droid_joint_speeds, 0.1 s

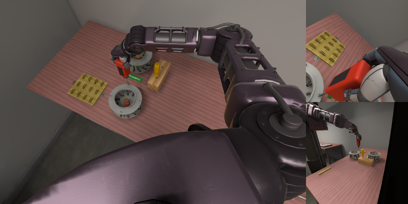R joints 64 36 -83 100 50 -51 28, 519 -26 282, 3 0 -100, 74 67 2, 36, tips 12 15 104, 17 63 105, 3 63 105, -10 63 102, -23 59 92. Torso joints 911. Base. Head -20 67. Camera 104 -22 787, 37 -13 -92, -34 -94 0

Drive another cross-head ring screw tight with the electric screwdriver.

[0.00, -0.02, 0.01, -0.05, 0.03, 0.00, -0.01, 0.75, 0.000, 0.000, 0.000, 0.000, 0.000, 0.000, 0.000, 0.000, 0.000, 0.000, 0.000, 0.000, 0.000, 0.000, 0.000, 0.000, 0.000, 0.000, 0.00, 0.00, 0.00]
